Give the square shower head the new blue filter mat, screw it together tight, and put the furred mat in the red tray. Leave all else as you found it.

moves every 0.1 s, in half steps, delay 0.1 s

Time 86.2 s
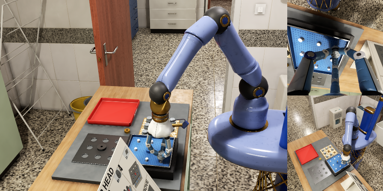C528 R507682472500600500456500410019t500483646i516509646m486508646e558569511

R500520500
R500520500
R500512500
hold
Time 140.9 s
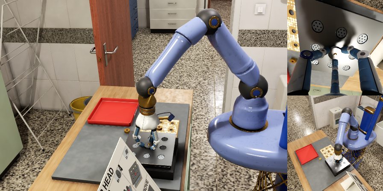C528 R496683488500600500456500410034t500476646i523513646m479512646e553572519

hold
R500508500
R500516500
R500512500
hold
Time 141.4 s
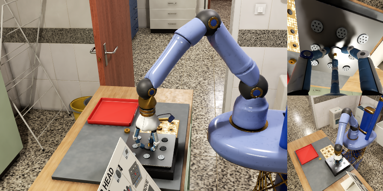C528 R496685488500600500456500410034t500476646i523513646m479512646e553573519

hold
Rt500504498i495497498m505497498
Rt500499500i499500500m501500500
Ri501500500m499500500
R501494502t500498500i501501500m499501500
R501476502t500498500i502501500m498501500
R500456504500498500500t500497500i502501500m498501500
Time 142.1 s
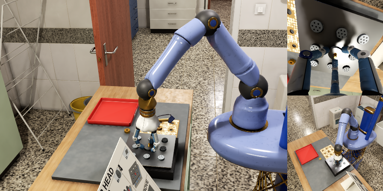C528 R496685488500600500456500410037t500474646i524514646m477513647e553573519

R488452523500484500500t500495500i504502500m494503500
R474460546500468500500t500495500m495503500
R461478574500452500500
R452492593500440500500
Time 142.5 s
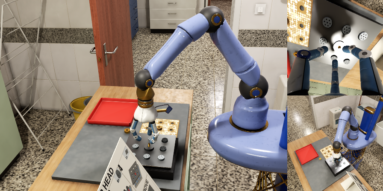C528 R493676493500600500467500406046t500469646i527516646m473515647e556570522

R445500609502428499500
R442500615502422499500
R442500615501422502500
R445504607501428502500
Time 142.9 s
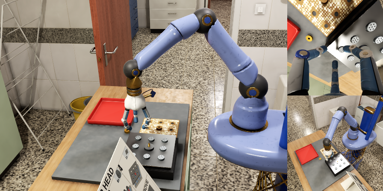C528 R482675514501600500516500401049t500468646i528516646m472516647e551576535

R453514593503438501500
R462530573503450501500
R477556543501470502500
R492574517501488502500
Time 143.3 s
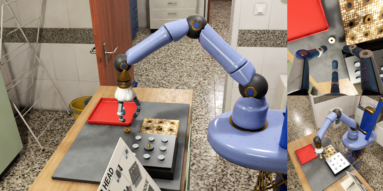C528 R472678534501600500558499419049t500468646i528516646m472516647e546584546

R500574500
R501560497
R499534498
hold
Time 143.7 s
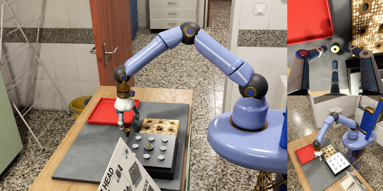C528 R471693536501600500563499422049t500468646i528516646m472516647e541591548

R502500499
hold
hold
hold
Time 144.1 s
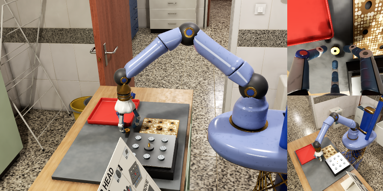C528 R471694536500600500562500422049t500468646i528516646m472516647e540592548

R500512500t500504500i496498500m505498500
R502522499
R502526499t500504500m505498500
R502520499t500504500i496498500m505497500
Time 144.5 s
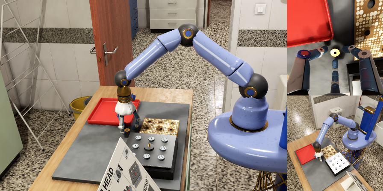C528 R471697536500600500562500422042t500471646i525515646m475515647e540593548

R500510500t500504500i496498500m504497500
Rt500504500m504497500
Rt500504500i496498500m505497500
Rt500504501i496498501m505497500
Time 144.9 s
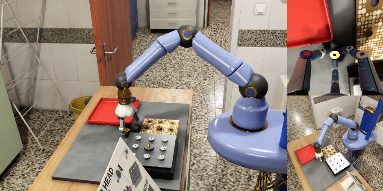C528 R471699536500600500562500422033t500476646i522513646m480512647e539594549

Rt500504500i496498500
Rt500505500i496497500m505497499
Rt500506500i495497500m505497500
Rt500500499i496497500m501499500
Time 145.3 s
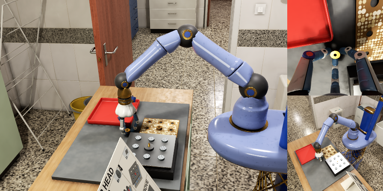C528 R471699536500600500562500422024t500480647i518511647m484510647e539594549

Rt500503499i496497498m504497498
R500498500t500507496i491495494m510494494
R500478500t500512495i487492492m515492492
R500450500i487493493m514492492
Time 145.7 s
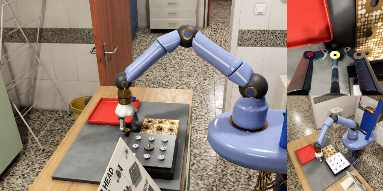C528 R471699536500600500562500422022t500480647i516509646m485509647e539594549

R502424495500498500500
R508412483500492500500
R526424454500476500500
R541446421499460498500
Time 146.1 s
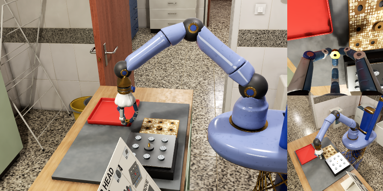C528 R472683534499600500566501425021t500481646i516509646m485509646e544587547

R553466396499448498500
R557478385499442498500
R561486381500440500500e517476473
R559488382500440500500
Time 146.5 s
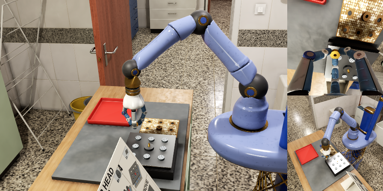C528 R483677512500600500589500455021t500481646i516509646m485509646e550578541

R555490397499446498500
R545492414499456498500
R532508438499468498500
R521520458499478498500
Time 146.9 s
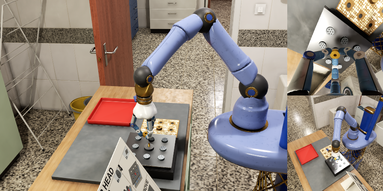C528 R494675492499600501599501489021t500481646i516509646m485509646e552575536

R511516480
R504506494
hold
hold
